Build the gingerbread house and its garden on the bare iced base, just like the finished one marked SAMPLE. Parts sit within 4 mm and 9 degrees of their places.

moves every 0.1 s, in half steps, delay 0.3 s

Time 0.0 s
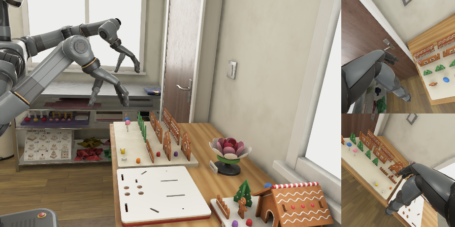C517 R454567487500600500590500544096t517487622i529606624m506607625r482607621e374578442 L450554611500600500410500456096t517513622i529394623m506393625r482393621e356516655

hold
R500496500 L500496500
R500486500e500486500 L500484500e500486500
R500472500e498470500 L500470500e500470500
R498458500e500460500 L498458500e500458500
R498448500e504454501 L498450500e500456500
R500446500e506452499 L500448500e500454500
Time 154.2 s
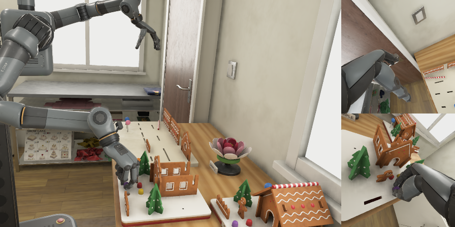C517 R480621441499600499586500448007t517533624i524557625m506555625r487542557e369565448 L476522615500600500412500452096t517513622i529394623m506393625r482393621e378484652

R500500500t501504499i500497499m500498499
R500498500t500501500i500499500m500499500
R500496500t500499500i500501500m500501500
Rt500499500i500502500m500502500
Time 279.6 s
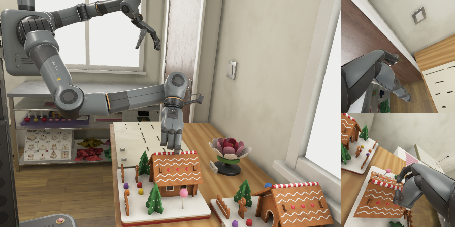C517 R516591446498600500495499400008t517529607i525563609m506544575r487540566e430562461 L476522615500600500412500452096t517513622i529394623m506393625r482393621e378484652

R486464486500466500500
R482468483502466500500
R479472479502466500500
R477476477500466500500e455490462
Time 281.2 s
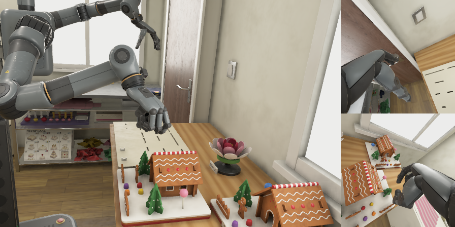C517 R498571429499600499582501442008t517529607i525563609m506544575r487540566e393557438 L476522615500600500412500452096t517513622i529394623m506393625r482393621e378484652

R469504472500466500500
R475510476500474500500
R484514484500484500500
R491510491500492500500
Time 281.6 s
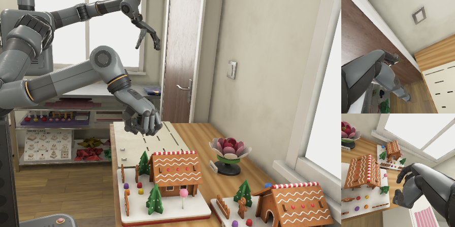C517 R492571423500600500594500465008t517529607i525563609m506544575r487540566e384556436 L476522615500600500412500452096t517513622i529394623m506393625r482393621e378484652

hold
hold
hold
hold
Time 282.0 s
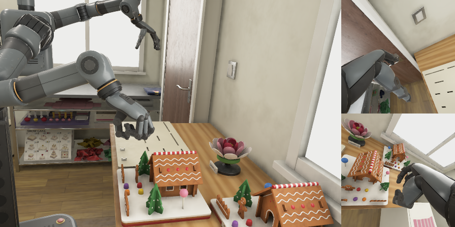C517 R487574418500600500598500482008t517529607i525563609m506544575r487540566e380555436 L475522615500600500412500452096t517513622i529394623m506393625r482393621e378484652

hold
hold
hold
hold
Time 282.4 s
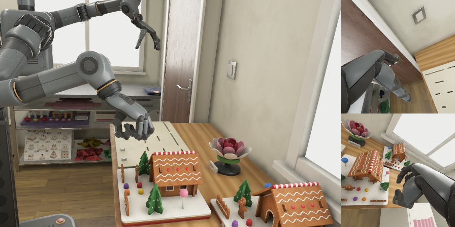C517 R487574418500600500598500482008t517529607i525563609m506544575r487540566e380555436 L475522615500600500412500452096t517513622i529394623m506393625r482393621e378484652

hold
hold
hold
hold
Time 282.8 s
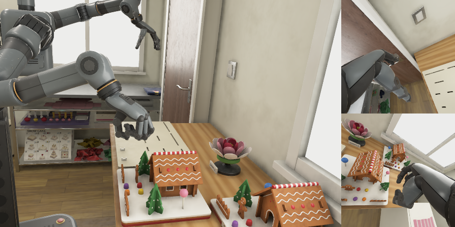C517 R487574418500600500598500482008t517529607i525563609m506544575r487540566e380555436 L476522615500600500412500452096t517513622i529394623m506393625r482393621e378484652

done
